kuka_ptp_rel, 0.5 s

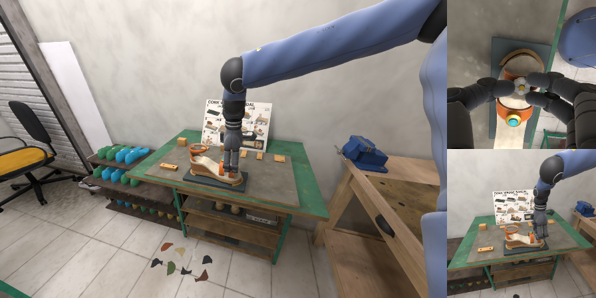R joints 135 32 -121 121 -68 29 15, 636 -140 98, 0 -2 -100, -93 36 -1, 14, tips 0 -21 158, 15 15 159, -15 16 159. Torso joints 514. Base. Head -9 30. Camera 145 -20 474, 86 -14 -50, -16 -99 0

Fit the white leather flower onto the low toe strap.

PTP_REL {A1 -0.70, A2 0.04, A3 -0.14, A4 0.15, A5 0.22, A6 -0.78, A7 0.14}
GRIP(0.1)
SET_thumb({thumb_x 0.0, thumb_y 8.9, thumb_z -4.9})
SET_index({index_x 0.0, index_y -7.4, index_z -3.2})
SET_middle({middle_x 0.0, middle_y -6.6, middle_z -2.9})
